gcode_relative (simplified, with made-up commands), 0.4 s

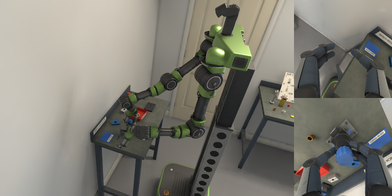R 545 109 970, 6 5 -100, 68 73 7, 28, tips 0 -23 144, 12 23 146, -12 22 145. L 535 380 1036, 60 21 -77, 45 -88 11, 40, tips 0 29 145, 12 -28 146, -12 -28 146. Base. Camera 173 1297 2094, 18 -80 -57, -96 -27 9

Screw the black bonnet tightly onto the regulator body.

T1 G91 G1 X-1.7 Y0.2 Z-0.1 A0.3 B-0.1 C-46.6 S13.6
